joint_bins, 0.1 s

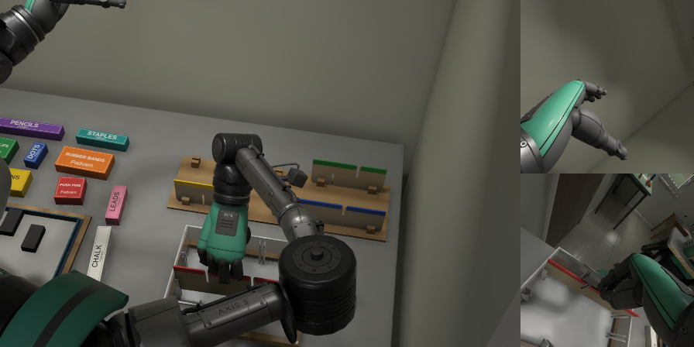R joints 95 45 -106 97 110 -106 -145, 378 -223 116, -1 0 -100, -96 -29 1, 0, tips 14 43 124, 24 49 125, 6 50 125, -10 41 62, -21 40 56. L joints 42 1 -19 131 0 -64 96, 501 33 556, 58 -81 12, -78 -59 -23, 96, tips 15 12 123, 21 -106 124, 4 -106 125, -13 -107 122, -28 -104 102. Torso joints 299. Camera -200 -545 1158, 58 28 -76, 45 -89 2

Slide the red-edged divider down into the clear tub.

125 127 128 126 126 130 127 0 128 128 128 128 128 128 128 128 128 128 128 128 128 128 128 128 128 128 128 128 128 128 255 128 128 128 128 128 128 128 128 128 128 128 128 128 128 128 128
